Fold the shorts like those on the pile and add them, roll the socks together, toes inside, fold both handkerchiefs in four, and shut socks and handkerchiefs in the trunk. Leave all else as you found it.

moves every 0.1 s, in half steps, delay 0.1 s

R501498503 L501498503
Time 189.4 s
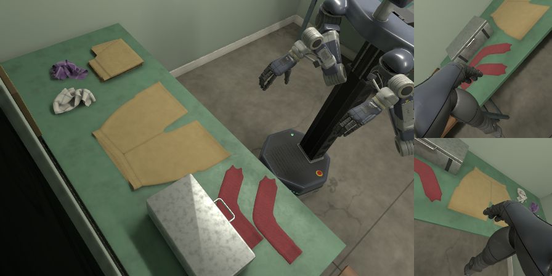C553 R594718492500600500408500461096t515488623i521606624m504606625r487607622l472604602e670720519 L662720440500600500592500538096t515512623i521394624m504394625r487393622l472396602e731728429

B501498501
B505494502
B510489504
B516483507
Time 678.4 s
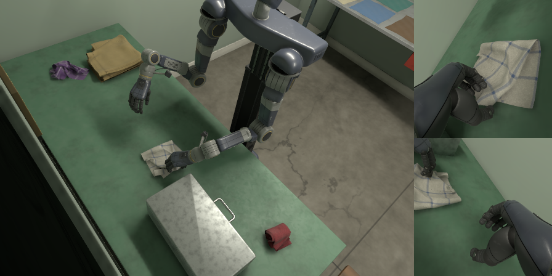C553 R447767490498600492465492407050t515515624i521579626m504580625r488580622l473582609e508765548 L491799431488599501599512490034t516475624i521427625m504425625r487428622l473426609e586766464

Lt499502500i500499500m499500500
Lt500496500i500502500m500501500r500502500l500502500
Lt501492499i500505500m500503500
Lt501489498i500506499m500503499
Lt501485496i500509498m500506499r500502500l500502500
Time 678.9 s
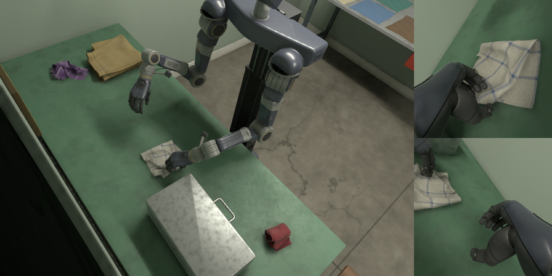C553 R447767490498600492465492407050t515515624i521579626m504580625r488580622l473582609e508765548 L491799431488599501599512490028t516471623i521429625m504427625r487431622l472429609e586766464

Lt501488497i500507499m500505499r500503500l500504500
Li500506499m500505499r500504500
Lt500494498i500505499m500504499r500504500l500504500
Lt500495498i500505499m500504500r500504500l500504500
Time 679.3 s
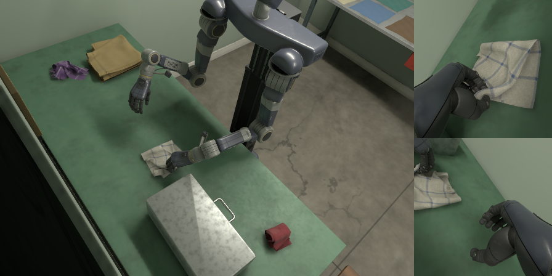C553 R447767490498600492465492407050t515515624i521579626m504580625r488580622l473582609e508765548 L491799431488599501599512490006t517457620i521438624m504433624r487434622l472432609e586766464

Lt500493498i499506499m500504500
Lt501491496i499507498m500504499r500502500l500502500
Lt502488495i499509497m500505499r500503500l500502500
Lt502487495i500510497m500505499l500503500
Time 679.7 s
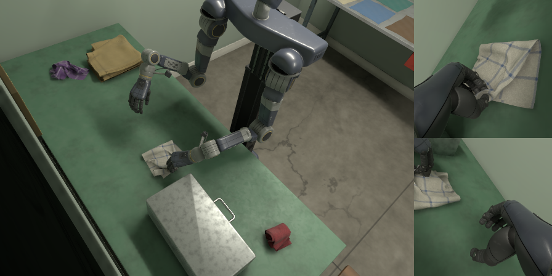C553 R447767490498600492465492407050t515515624i521579626m504580625r488580622l473582609e508765548 L491799431488599501599512490000t516454620i520440624m504438623r487438622l472436609e586766464

Lt502487494r500502500
Lt502486493i500512496m500504499r500502500l500502500
Lt502485493i499513496m500504499r500503500l500502500
hold
Li499514495m501504499l500502500
Lt503484492m501505499r500501500
Li499515495r500501500l500502500
Lm500505498
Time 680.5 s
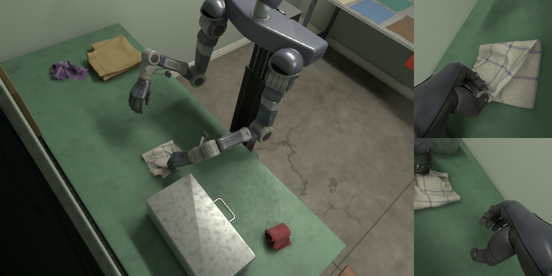C553 R447767490498600492465492407050t515515624i521579626m504580625r488580622l473582609e508765548 L491799431488599501599512490000t516453620i521440625m505442624r487444622l472442609e586766464

Lt503483492r500501500
Li500516494m500505498r500501500
Lt503482491r500501500l500501500
Lt503482491m500506498r500501500
Lr500501500
hold
Lt503482491r500501500
Ll501501500
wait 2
